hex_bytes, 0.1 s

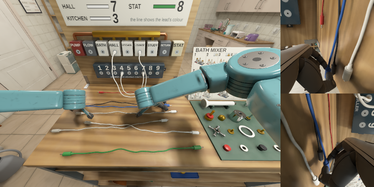R 147 387 339, 71 71 -4, 3 2 100, 3, tips 18 34 106, 18 58 108, 7 45 63. L -361 388 338, -71 71 -2, 0 -3 -100, 3, tips 18 -34 106, 18 -58 108, 7 -45 63. Base. Head 0 41. Camera 413, 0 66 75, 100 0 0

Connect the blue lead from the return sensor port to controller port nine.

7D872E7E47E58067D5FFF8008197E78007E67E780080080081A8D27B78147E5829FFF8017DD7E980881A7F1800800800800800800800800
